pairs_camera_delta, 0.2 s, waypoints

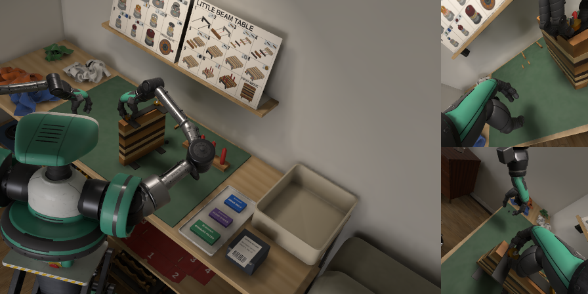R -365 -120 1776, -13 73 67, -84 -44 32, 18, tips 15 32 123, 25 63 124, 6 66 124, -10 41 58, -21 41 53. L -569 -139 1830, -14 73 67, -48 54 -69, 39, tips 15 -20 124, 24 -74 126, 6 -74 125, -10 -40 66, -22 -39 59. Base. Camera 2232, 14 -73 -67

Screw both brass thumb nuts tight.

R: position x=+1 y=+0 z=+2 rotation rx=-3.0 ry=+17.0 rz=+15.7 grip=-15 thumb thumb_x=+5 thumb_y=+29 thumb_z=-12 index index_x=-3 index_y=-11 index_z=-4 middle middle_x=+0 middle_y=-18 middle_z=-7 ring ring_x=+0 ring_y=+0 ring_z=-1 little little_x=+0 little_y=+1 little_z=-2 | L: position x=+1 y=-1 z=+0 rotation rx=-0.5 ry=+0.0 rz=-0.2 grip=-1 thumb thumb_x=+0 thumb_y=+0 thumb_z=+0 index index_x=+0 index_y=+0 index_z=+0 middle middle_x=+0 middle_y=+0 middle_z=+0 ring ring_x=+0 ring_y=+0 ring_z=+0 little little_x=+1 little_y=-1 little_z=+0 | base forward=+0 left=+0 turn_left=+0.0
